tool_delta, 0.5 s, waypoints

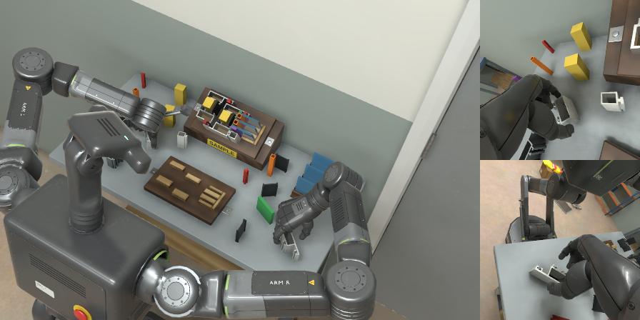R 208 1214 727, 0 100 -1, -97 0 -25, 32, tips 15 14 125, 15 79 125, 6 44 75, -10 40 66, -21 39 60. L -177 1239 1072, 0 100 0, 31 0 -95, 39, tips 15 -10 125, 15 -83 126, 6 -44 74, -10 -40 66, -22 -39 60. Base. Camera 1277, 5 78 62, 100 -7 0

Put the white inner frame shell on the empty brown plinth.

R500500500t500500500i500501500m500500500r499500500l500500500 L500500502500500500477t500491499i500511500m500500500r500500500l500501500 B500500500
